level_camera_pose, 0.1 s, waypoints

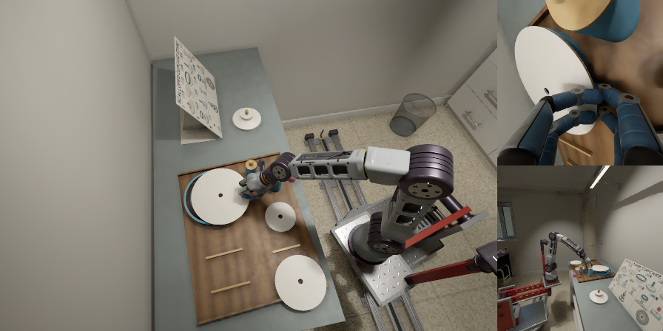R -27 942 418, -56 83 0, 83 56 -1, 0, tips 18 20 117, 18 14 142, -18 18 144, -18 14 123. Base. Camera 1001, 0 87 50, 100 1 0
R493736354444583500583556499000t500500500i500500500m500500500r500500500 B500500500

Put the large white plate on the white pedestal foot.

R493731354444583500583556499001t500498506i500493497m500489496r500501502
